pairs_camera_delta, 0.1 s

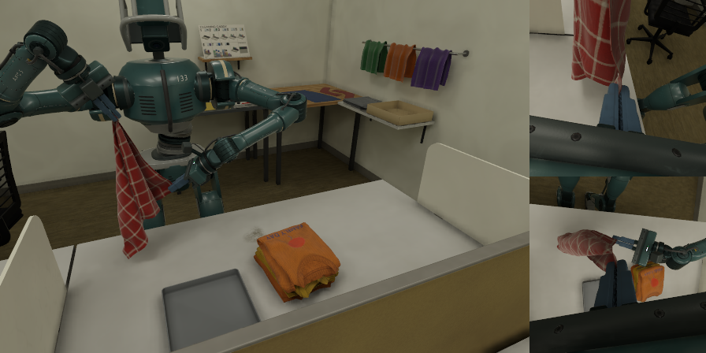R -381 -156 808, 30 58 76, 70 -67 23, 2. L -284 33 990, -81 53 24, -6 -50 86, 2. Base. Camera 706, 0 -89 -46

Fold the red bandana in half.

R: position x=-8 y=+1 z=+3 rotation rx=+0.1 ry=+4.9 rz=+5.7 grip=+2 | L: position x=+9 y=-12 z=+2 rotation rx=+0.8 ry=+0.8 rz=-3.8 grip=-2 | base forward=+0 left=+0 turn_left=+0.0
